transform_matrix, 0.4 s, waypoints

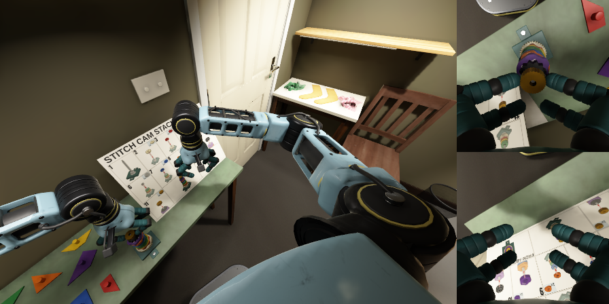R 443 -116 174, 0 0 -100, 14 99 0, 40, tips 19 -28 112, 19 28 112, -19 28 112, -19 -28 112. L 390 134 111, 0 0 -100, 14 99 0, 24, tips 19 20 110, 19 -20 110, -19 -16 109, -19 17 109. Base. Camera 122 -41 614, 58 -35 -74, -52 -85 0
right matrix: -0.991 0.136 0.002 0.443 0.136 0.991 0.003 -0.116 -0.001 0.003 -1.000 0.174; gripper: 0.040; thumb: 0.019 -0.028 0.112; index: 0.019 0.028 0.112; middle: -0.019 0.028 0.112; ring: -0.019 -0.028 0.112
left matrix: -0.991 0.137 -0.004 0.390 0.137 0.991 -0.001 0.134 0.004 -0.002 -1.000 0.111; gripper: 0.024; thumb: 0.019 0.020 0.110; index: 0.019 -0.020 0.110; middle: -0.019 -0.016 0.109; ring: -0.019 0.017 0.109
base: 0.000 0.000 0.000

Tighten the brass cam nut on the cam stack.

right matrix: -0.991 0.136 0.001 0.444 0.136 0.991 0.002 -0.116 -0.001 0.002 -1.000 0.174
left matrix: -0.779 0.627 -0.006 0.386 0.627 0.779 0.000 0.125 0.004 -0.004 -1.000 0.110; gripper: 0.005; thumb: 0.019 0.007 0.102; index: 0.019 -0.004 0.098; middle: -0.019 -0.003 0.099; ring: -0.019 0.004 0.099
base: 0.000 0.000 -0.001
